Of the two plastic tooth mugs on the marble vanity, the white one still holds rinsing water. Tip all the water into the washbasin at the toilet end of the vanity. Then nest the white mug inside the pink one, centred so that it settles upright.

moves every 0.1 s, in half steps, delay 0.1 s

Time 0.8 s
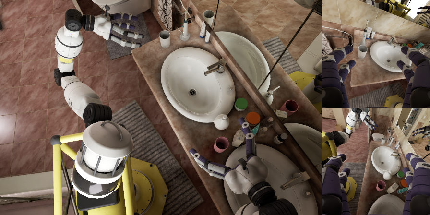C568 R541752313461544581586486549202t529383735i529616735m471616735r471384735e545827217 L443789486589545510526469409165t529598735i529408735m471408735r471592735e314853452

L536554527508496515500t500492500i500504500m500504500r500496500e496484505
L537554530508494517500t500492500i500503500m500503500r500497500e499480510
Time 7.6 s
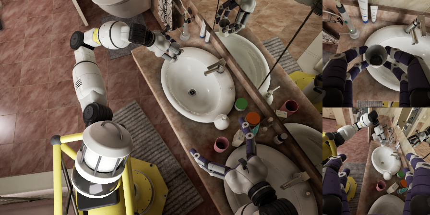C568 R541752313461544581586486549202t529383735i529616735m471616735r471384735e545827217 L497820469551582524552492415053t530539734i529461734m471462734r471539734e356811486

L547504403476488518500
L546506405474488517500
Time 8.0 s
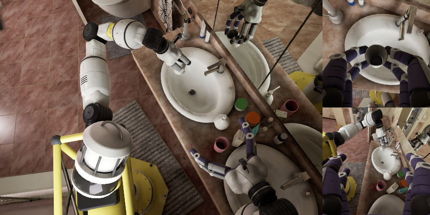C568 R541752313461544581586486549202t529383735i529616735m471616735r471384735e545826217 L506821448539591513562485423053t530539734i529461734m471462734r471539734e380799491

L543508410468486516500e587460496
L538508419469486514500
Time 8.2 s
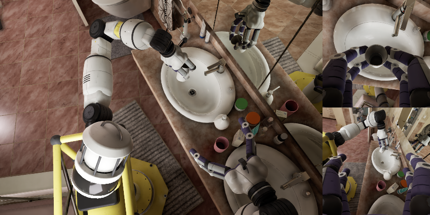C568 R541752313461544581586486549202t529383735i529616735m471616735r471384735e545826217 L510823437532595506568482429053t530539734i529461734m471462734r471539734e392794491

L533508429468486511500
L531512438468486511500
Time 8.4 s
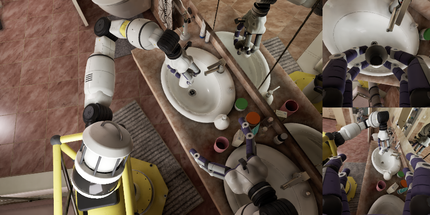C568 R540752313461544581586486549202t529383735i529616735m471616735r471384735e545826217 L514824428526596497573478435052t530539734i529461734m471462734r471539734e400790491

L528510448466486511500
L523506457466486509500
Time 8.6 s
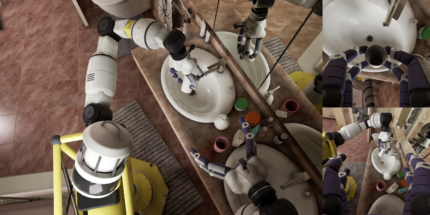C568 R541752313461544581586486549202t529383735i529616735m471616735r471384735e545827217 L517825421522597487578475443052t530539734i529461734m471462734r471539734e405789490

L519506464467486507500
L514508475467484505500
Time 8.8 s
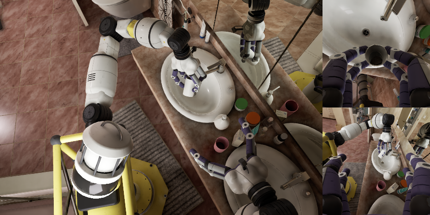C568 R540752313461544581586486549202t529383735i529616735m471616735r471384735e545827217 L519826416519595477582472451052t530539734i529461734m471462734r471539734e408789490

L510504486465484504500
L504502495465484504500
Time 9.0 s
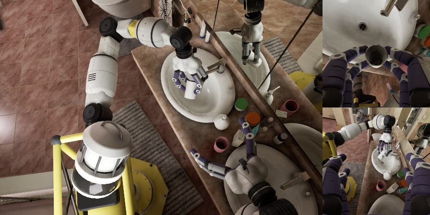C568 R541752313461544581586486549202t529383735i529616735m471616735r471384735e545827217 L520827413518593467586469459052t530539734i529461734m471462734r471539734e407791490

L501502502465484504500
L499502504466484503500
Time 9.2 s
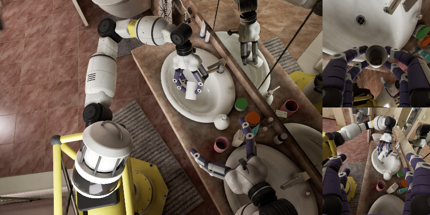C568 R541752313461544581586486549202t529383735i529616735m471616735r471384735e545827217 L521827412518588456589466468052t530539734i529461734m471462734r471539734e404793491

L500502506466484501500
L500502508466482501500
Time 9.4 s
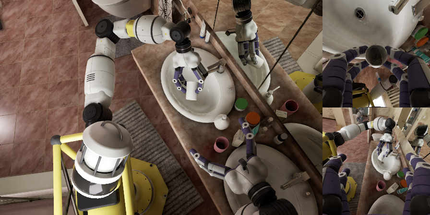C568 R541752313461543581586486549202t529383735i529616735m471616735r471384735e545827217 L521827412520582447591464478052t530539734i529461734m471462734r471539734e400795491

L498502506465482500500
L496504505465484500500
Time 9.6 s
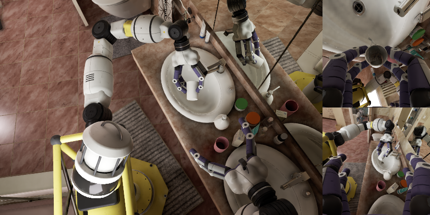C568 R541752313461543581586486549202t529383735i529616735m471616735r471384735e545827217 L521827412523575438592463489052t530539734i529461734m471462734r471539734e394798492

L498504506467484499500
L498504506468482497500
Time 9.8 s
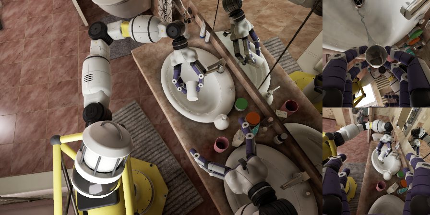C568 R541752313461543581586485549202t529383735i529616735m471616735r471384735e545827217 L521827412526567431593462499052t530539734i529461734m471462734r471539734e388800492

L496504505466482496500
L496504505466482496500
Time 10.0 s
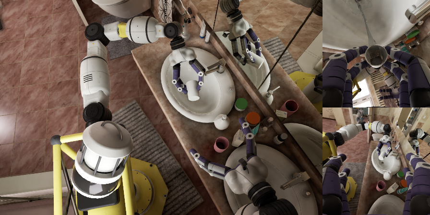C568 R541752313461543581586486549202t529383735i529616735m471616735r471384735e545827217 L521827412532558425592462510052t530539734i529461734m471462734r471539734e382802491

L497504503466482494500
L495506503469484493500e438516490
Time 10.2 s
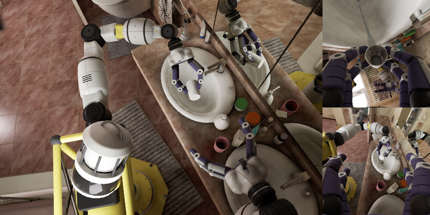C568 R541752313461543581586486549202t529383735i529616735m471616735r471384735e545827217 L521827412537548420591463520052t530539734i529461734m471462734r471539734e375803491

L496506505471484493500
L497506503476486495500
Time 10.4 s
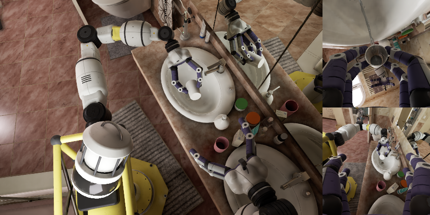C568 R540752313461544581586486549202t529383735i529616735m471616735r471384735e546827217 L521827412543538418588464530052t530539734i529461734m471462734r471539734e369805489

L498500501483490495500
hold
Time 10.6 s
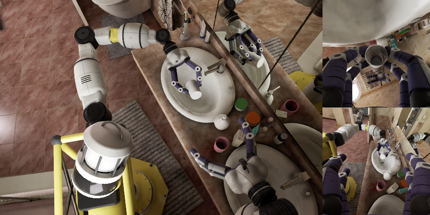C568 R540752313461543581586486549202t529383735i529616735m471616735r471384735e546827217 L521827412548530417586465537052t530539734i529461734m471462734r471539734e364806488

hold
hold
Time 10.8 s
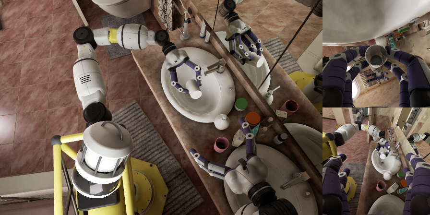C568 R541752313461544581586486549202t529383735i529616735m471616735r471384735e546827217 L521827412549528417585465539052t530539734i529461734m471462734r471539734e362806488

hold
L500500500512504487500
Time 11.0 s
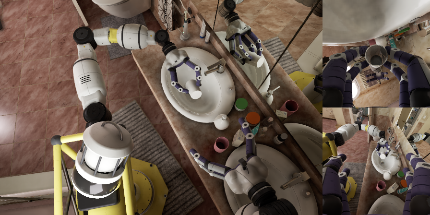C568 R540752313461543581586486549202t529383735i529616735m471616735r471384735e546827217 L521827412549528417585465539052t530539734i529461734m471462734r471539734e362806488

L500500500523512471500
L501498498538518457500
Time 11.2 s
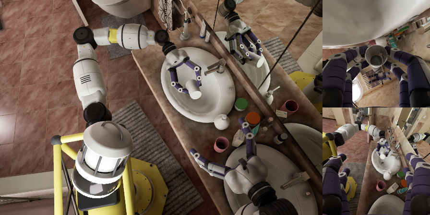C568 R541752313461544581586486549202t529383735i529616735m471616735r471384735e546827217 L521827412549529418583457534052t530539734i529461734m471462734r471539734e362806488

L502498499547524445500
Re498500499 L501496498554532437500e515506504
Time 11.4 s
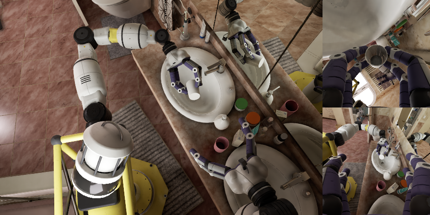C568 R541752313461544581586486549202t529383735i529616735m471616735r471384735e546827217 L521827412548533419576437519052t530539734i529461734m471462734r471539734e363806488

L500496500561538433500
L500498500568544426500
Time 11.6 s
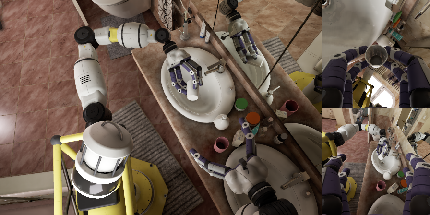C568 R541752313461543581586486549202t529383735i529616735m471616735r471384735e546827217 L521826412547538420560420497052t530539734i529461734m471462734r471539734e364806488

L501498498562544431500
L502498499556544435500
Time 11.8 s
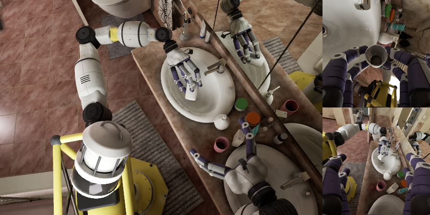C568 R541752313461544581586486549202t529383735i529616735m471616735r471384735e545827217 L521827412545545423531411466052t530539734i529461734m471462734r471539734e366806489

L501498498555546439500
L501496498546542449500
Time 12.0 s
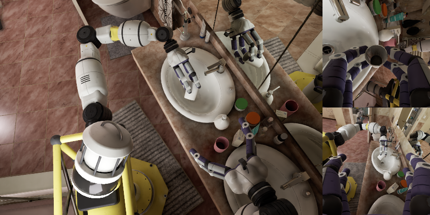C568 R540752313461544581586486549202t529383735i529616735m471616735r471384735e545827217 L521827412544551426500418443052t530539734i529461734m471462734r471539734e368806489

L501494496537536459500
L499484477526526474500
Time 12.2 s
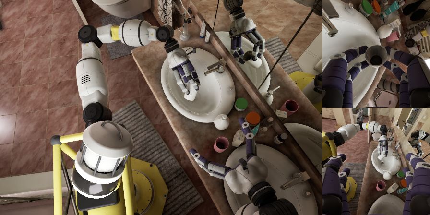C568 R541752313461544581586486549202t529383735i529616735m471616735r471384735e545827217 L521826412543555428475431432052t530539734i529461734m471462734r471539734e370805490

L494468450517516486500
L495456426514516487500
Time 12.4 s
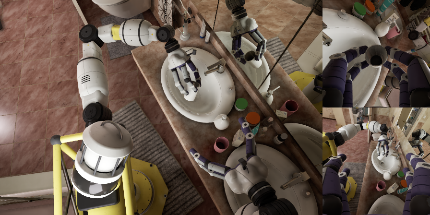C568 R541752313461544581586486549202t529383735i529616735m471616735r471384735e545827217 L521824409541558430464439429052t530539734i529461734m471462734r471539734e372804490

L495452409515518486500
L500454400515518486500
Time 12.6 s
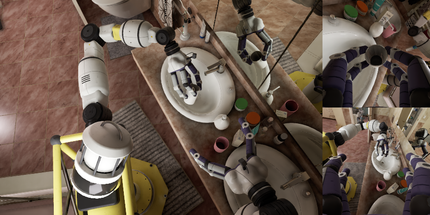C568 R540752313461544581586486549202t529383735i529616735m471616735r471384735e545827217 L520820400540560431456446428052t530539734i529461734m471462734r471539734e376803491

L503456399515518486500
L506462400513518485500e571466500
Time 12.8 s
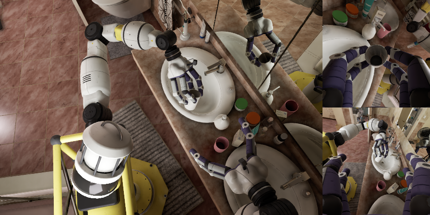C568 R541752313461544581586486549202t529383735i529616735m471616735r471384735e545827217 L520815389539562432449454428052t530539734i529461734m471462734r471539734e383800491

L513466398513518485500e578458498
L520470397512518487500e587454494
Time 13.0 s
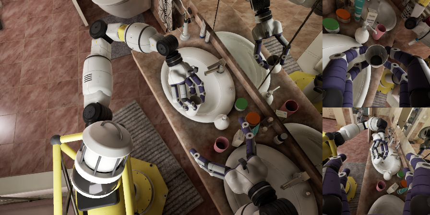C568 R541752313461544581586486549202t529383735i529616735m471616735r471384735e545826217 L521811378538564434442461429052t530539734i529461734m471462734r471539734e391796491

L526474397512518487500
L533478401510518486500
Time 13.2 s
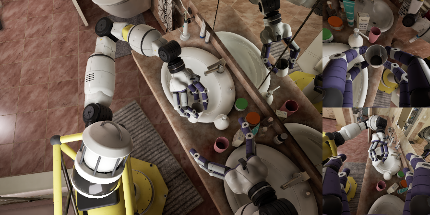C568 R541752313461544581586486549202t529383735i529616735m471616735r471384735e545827217 L523808366537567435435468431052t530539734i529461734m471462734r471539734e401791491

L539480403511518484500
L550486408511516484500e601452469
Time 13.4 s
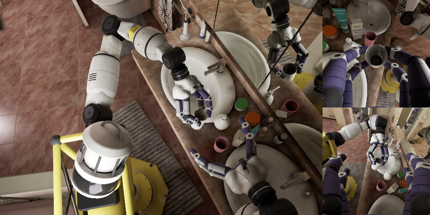C568 R540752313461544581586486549202t529383735i529616735m471616735r471384735e545826217 L527805356536568436429475434052t530539734i529461734m471462734r471539734e413785488

L560490409511516484500e605450460
L571494421511516484500e603456455
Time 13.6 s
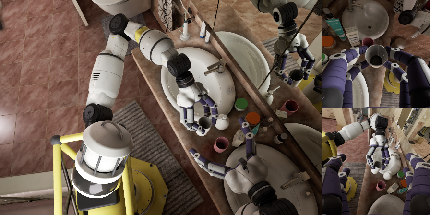C568 R541752313461544581586486549202t529383735i529616735m471616735r471384735e546826217 L532804346535570438424483438052t530539734i529461734m471462734r471539734e425780485

L582500432511514484500
L582506449510512486500
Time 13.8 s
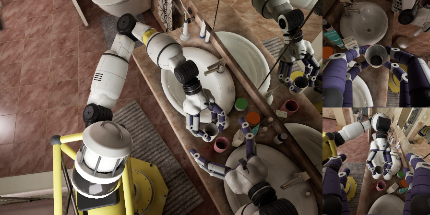C568 R540752313461544581586486549202t529383735i529616735m471616735r471384735e545826217 L541804337535571439419490442052t530539734i529461734m471462734r471539734e438774480

L572510467508510488500
L557508483505506491500
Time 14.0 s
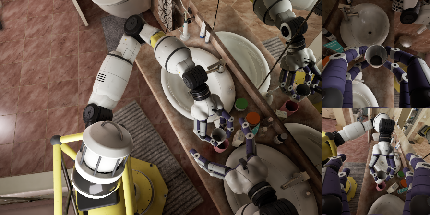C568 R541752313461544581586486549202t529383735i529616735m471616735r471384735e545826217 L549805332534573440416496447052t530539734i529461734m471462734r471539734e448771474

L537506494502502492500
L519504499500500494500
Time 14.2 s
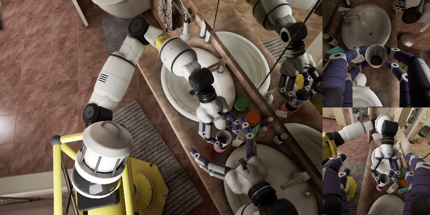C568 R541752313461544581586486549202t529383735i529616735m471616735r471384735e545826217 L554805330534573441414499449052t530539734i529461734m471462734r471539734e454771471

L508500502
hold
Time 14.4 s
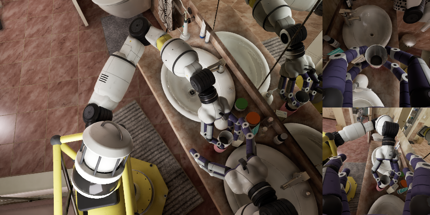C568 R541752313461544581586486549202t529383735i529616735m471616735r471384735e545827217 L556806330535573441414500449052t530539734i529461734m471462734r471539734e456771470

hold
L499510502
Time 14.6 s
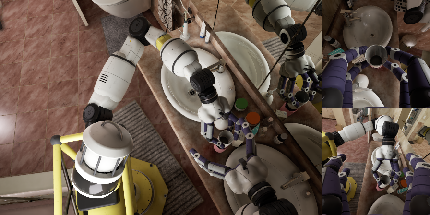C568 R541752313461544581586486549202t529383735i529616735m471616735r471384735e545827217 L556805330536572441414500449052t530539734i529461734m471462734r471539734e455771470

L499518502499500498500e493502504
L500524500
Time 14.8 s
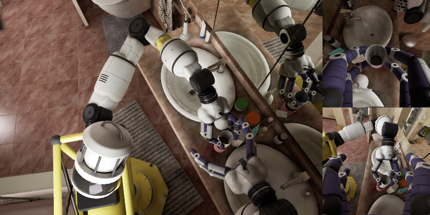C568 R541752313461543581586486549202t529383735i529616735m471616735r471384735e545827217 L556807330536572441414501449052t530539734i529461734m471462734r471539734e455772470

L500524500
L500526500
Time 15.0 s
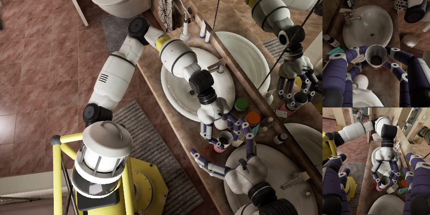C568 R540752313461543581586486549202t529383735i529616735m471616735r471384735e545827217 L556809330537571440414501449052t530539734i529461734m471462734r471539734e454772471

L500524500
L500520500
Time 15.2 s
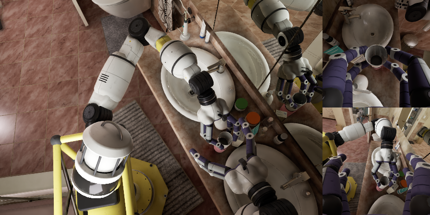C568 R541752313461544581586486549202t529383735i529616735m471616735r471384735e545827217 L556812330537571440414501449052t530539734i529461734m471462734r471539734e454774472

L500516500
L500512500
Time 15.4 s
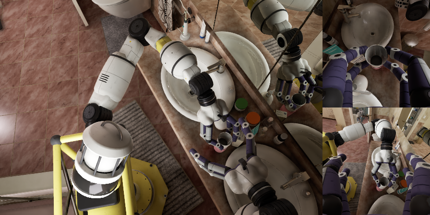C568 R541752313461544581586486549202t529383735i529616735m471616735r471384735e545827217 L556814330537571440414501449052t530539734i529461734m471462734r471539734e454775472

L499508502
L499504502
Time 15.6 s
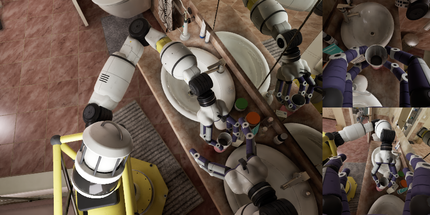C568 R541752313461544581586486549202t529383735i529616735m471616735r471384735e545827217 L556816330537571440414501449052t530539734i529461734m471462734r471539734e454775472

L500502500
hold
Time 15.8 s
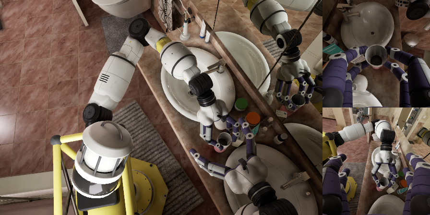C568 R540752313461544581586486549202t529383735i529616735m471616735r471384735e545827217 L556816330537571440414501449052t530539734i529461734m471462734r471539734e454776472

hold
Lt500493498i500513496m500512496r500488497
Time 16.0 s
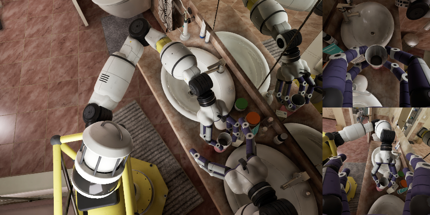C568 R541752313461544581586486549202t529383735i529616735m471616735r471384735e545827217 L556816330537571440414501449052t530539734i529461734m471462734r471539734e454776472

Lt500498499i500504499m500504499r500496499
Lt500501500i500499500m500499500r500501500
